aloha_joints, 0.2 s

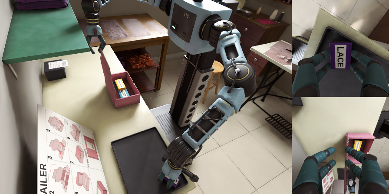R joints 104 38 -107 83 110 -70 -138, 559 -140 1035, 7 26 -96, -100 3 -7, 23, tips 19 -20 131, 19 19 131, -19 20 131, -19 -20 131. L joints 79 66 -114 58 106 -59 -163, 454 560 821, 0 0 -100, 88 48 0, 44, tips 19 30 131, 19 -30 131, -19 -30 131, -19 31 131. Torso joints 742. Base. Camera 690 719 1517, -35 -62 -71, -90 42 7
[1.373, 1.159, -1.988, 1.007, 1.849, -1.026, -2.854, 0.40, 0.019, 0.030, 0.131, 0.019, -0.030, 0.131, -0.019, -0.030, 0.131, -0.019, 0.031, 0.131, 1.813, 0.660, -1.866, 1.447, 1.926, -1.220, -2.410, 0.21, 0.019, -0.020, 0.131, 0.019, 0.019, 0.131, -0.019, 0.020, 0.131, -0.019, -0.020, 0.131, 0.742, 0.000, 0.000, 0.000]

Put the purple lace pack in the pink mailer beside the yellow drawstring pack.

[1.422, 1.197, -1.983, 1.059, 1.813, -1.065, -2.829, 0.26, 0.019, 0.022, 0.129, 0.019, -0.016, 0.128, -0.019, -0.017, 0.128, -0.019, 0.017, 0.128, 1.813, 0.662, -1.866, 1.449, 1.926, -1.220, -2.410, 0.21, 0.019, -0.021, 0.131, 0.019, 0.020, 0.131, -0.019, 0.020, 0.131, -0.019, -0.020, 0.131, 0.742, 0.000, 0.000, 0.000]
